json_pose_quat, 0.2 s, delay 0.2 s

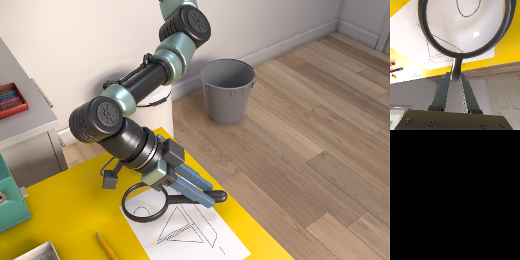R 545 192 787, -15 65 -74, -97 -23 0, 24. Camera 972 244 1318, -74 -12 -66, -16 99 -1
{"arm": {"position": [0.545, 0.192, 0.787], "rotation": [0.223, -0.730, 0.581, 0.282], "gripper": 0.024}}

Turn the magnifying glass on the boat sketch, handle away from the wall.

{"arm": {"position": [0.524, 0.183, 0.778], "rotation": [0.180, -0.805, 0.473, 0.309], "gripper": 0.000}}
